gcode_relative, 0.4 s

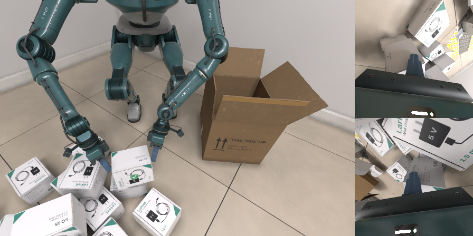R 508 -193 233, 31 32 -90, -87 -29 -41, 0. L 485 -14 231, 43 -29 -85, 84 -20 50, 0. Camera 891 -6 860, -70 15 -70, 17 99 4

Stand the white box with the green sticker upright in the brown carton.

T1 G91 G1 X20.5 Y6.8 Z-9.8 A0.1 B0.1 C1.9 S0.0
T2 G91 G1 X10.8 Y4.8 Z-11.0 A-0.2 B-0.2 C2.3 S0.0
